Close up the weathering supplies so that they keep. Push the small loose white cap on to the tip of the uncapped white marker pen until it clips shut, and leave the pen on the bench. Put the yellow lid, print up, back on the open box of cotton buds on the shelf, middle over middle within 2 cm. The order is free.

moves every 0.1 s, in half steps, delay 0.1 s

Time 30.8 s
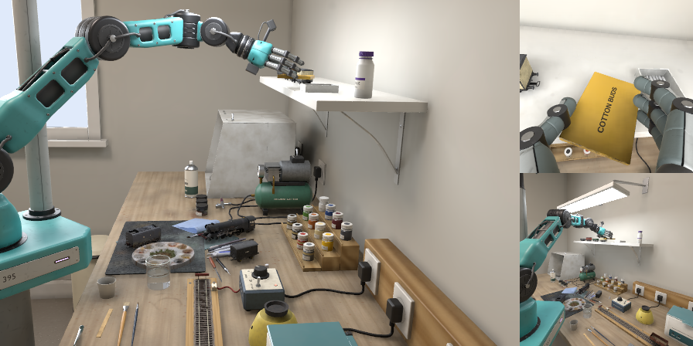C514 R523516573591541499509480402056t500462622i519533623m500533623r481537623

R501498425500480500500
R501500432500482500500
R502502446500484500500
R502500457500488500500
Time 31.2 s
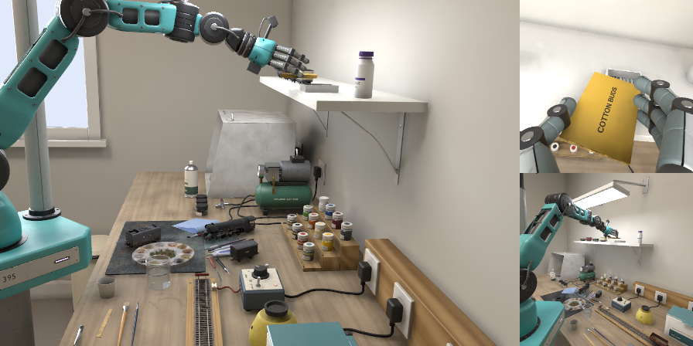C514 R523516558591540512522480405056t500462622i519533623m500533623r481537623

R501500472502492501500
R500500487
hold
hold
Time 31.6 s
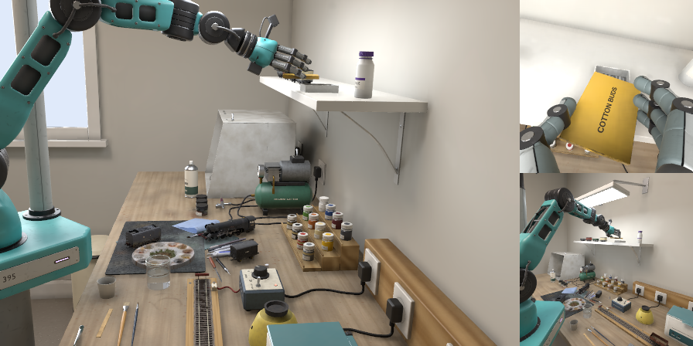C514 R523516555590541515525480405056t500462622i519533623m500533623r481537623

hold
R504500501497496497500
R511500502494490495500
R517502502490486494500
R517500502488484492500
